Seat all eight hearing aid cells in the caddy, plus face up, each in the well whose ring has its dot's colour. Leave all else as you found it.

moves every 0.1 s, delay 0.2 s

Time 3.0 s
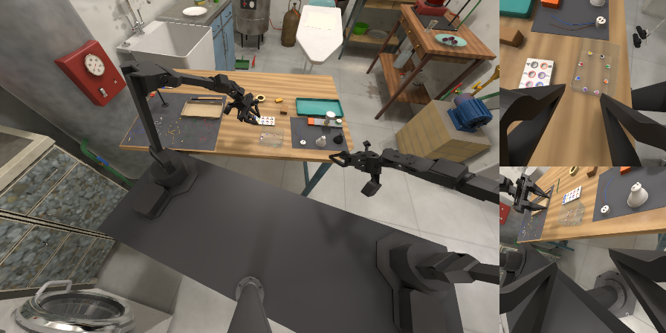C558 R577629340447567552585540536066 L509648403550586489458513410037

L519496489511558508500
L519495489510557509492
L519495489508556509500
L520496489507554509500
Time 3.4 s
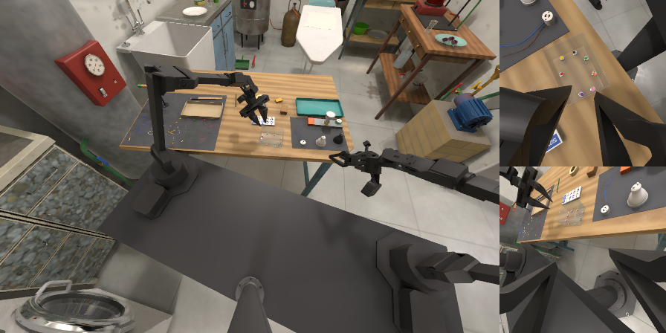C558 R577629340447567552585540536066 L514649400528592473412513455022

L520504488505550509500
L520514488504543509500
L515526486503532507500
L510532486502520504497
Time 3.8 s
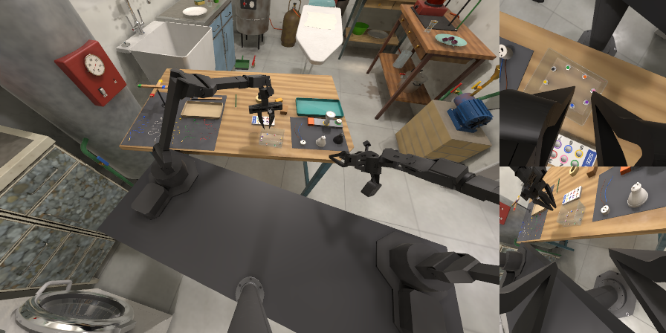C558 R577629340447567552585540536066 L518651397503595469400505504022

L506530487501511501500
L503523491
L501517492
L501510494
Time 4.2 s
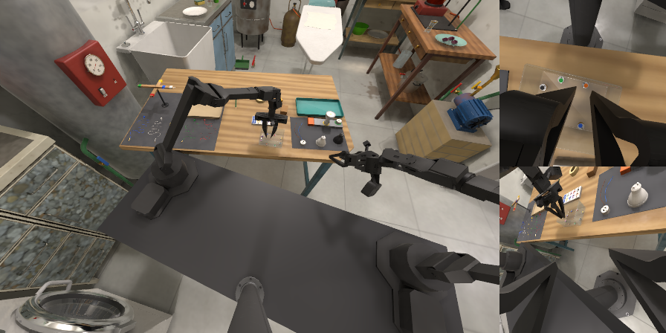C558 R577629340447567552585540536066 L521663392490595470404499527019

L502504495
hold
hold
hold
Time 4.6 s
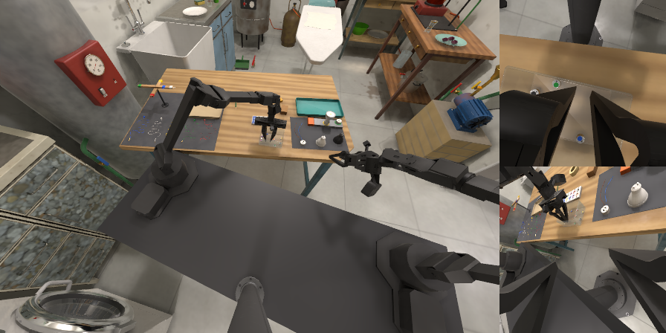C558 R577629340447567552585540536066 L520667390490595471404499527019

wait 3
L505474507502500497500
L507456516503499496512
L509450529502499496500
L510453541502498496514
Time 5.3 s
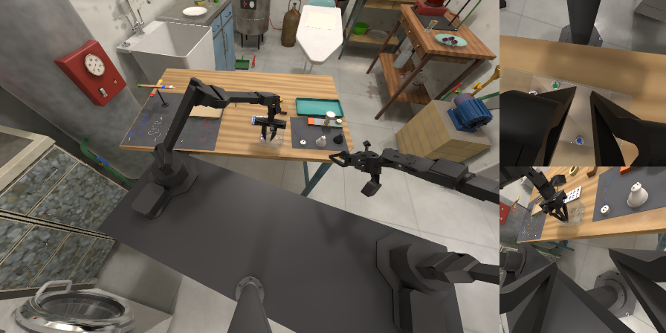C558 R577629340447567552585540536066 L520665391489595470404498528030

L508464547502498497500
L505478546501499499506
L506484538
L506485530
